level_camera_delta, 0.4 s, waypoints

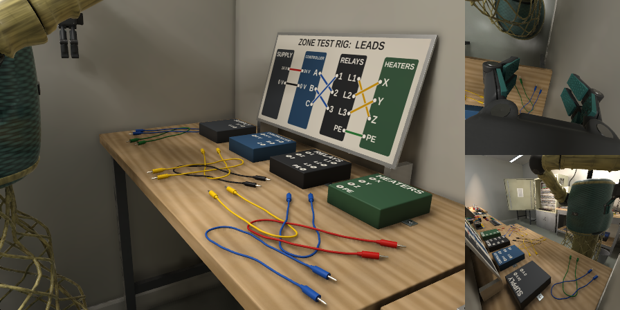R -535 82 1350, -3 100 -1, -37 -1 93, 89. Base. Camera 1230, 0 30 95, 100 0 0

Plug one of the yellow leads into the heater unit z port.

R603532469499546504444 B500500500
